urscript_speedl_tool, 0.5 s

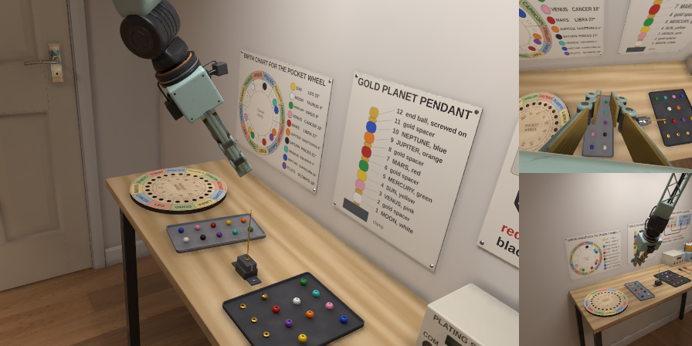R -17 375 894, 51 83 21, 33 3 -94, 23. Base. Camera 564, 3 41 91, 100 -8 0

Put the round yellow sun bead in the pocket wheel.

speedl(in_tool([-0.095, -0.034, 0.118, 0.11, 0.29, -0.31]), a=5)
rq_move(222)
set_base([0.000, 0.000, 0.000])
